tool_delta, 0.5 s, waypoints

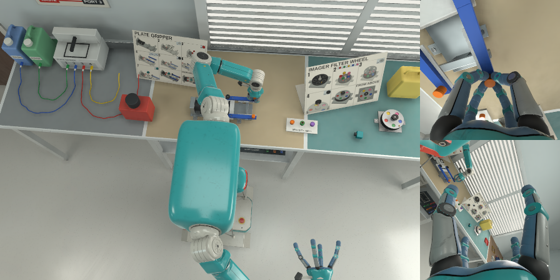R 297 1282 52, 0 7 100, 93 -36 3, 126, tips 0 -73 123, 72 0 123, 0 72 123, -72 0 123. L 142 1732 848, 1 100 0, -37 0 93, 11, tips 0 11 122, 12 0 122, 0 -13 123, -13 0 122. Base. Camera 1814, -6 94 33, 100 6 0

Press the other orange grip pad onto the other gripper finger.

R500500500 L500500507500500500489t500479486i473500479m500530478r529500479 B500500500
